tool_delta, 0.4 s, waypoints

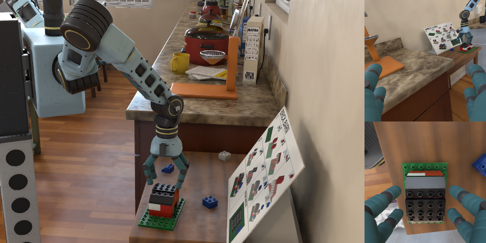R -29 594 1139, 0 100 -1, 98 0 -21, 63, tips 18 -40 131, 19 40 131, -19 40 131, -19 -40 131. L -323 440 1843, 75 7 -65, -65 21 -73, 112, tips 19 66 131, 19 -66 131, -19 -66 131, -19 66 131. Base. Camera 682, 1 35 94, 100 -3 0

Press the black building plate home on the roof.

R500516492501517499501t500500500i500500500m500500500r500499499 L500500500 B500500500
